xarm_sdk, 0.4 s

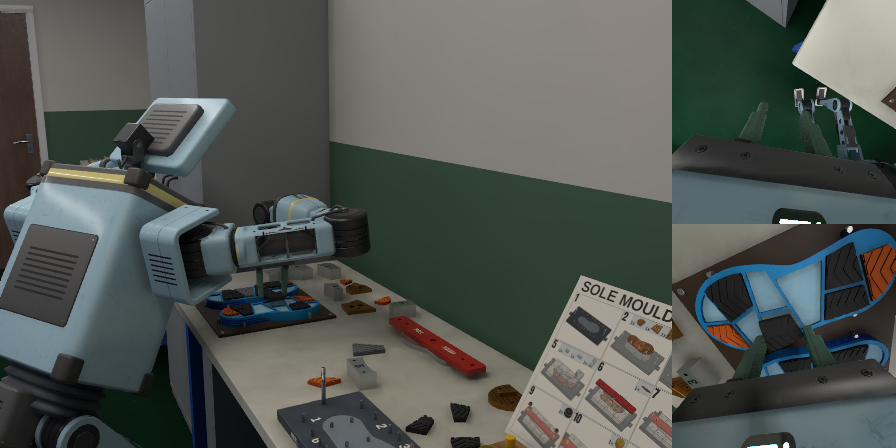R 366 -229 53, 0 0 -100, -77 63 1, 52. L 362 250 124, 0 -1 -100, -28 -96 0, 44. Base. Camera -918 -1251 584, 82 53 -21, 54 -84 -1
right.set_servo_cartesian([366.0, -228.8, 53.1, 179.7, 0.1, -129.3])
right.set_gripper_position(403)
left.set_servo_cartesian([362.1, 250.3, 124.2, 179.8, -0.3, -16.3])
left.set_gripper_position(337)
base.move(0.0, 0.0, 0.0)

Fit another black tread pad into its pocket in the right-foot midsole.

right.set_servo_cartesian([365.2, -229.0, 50.7, 179.7, 0.2, -129.5])
right.set_gripper_position(367)
left.set_servo_cartesian([362.0, 250.1, 124.2, 179.8, -0.3, -16.3])
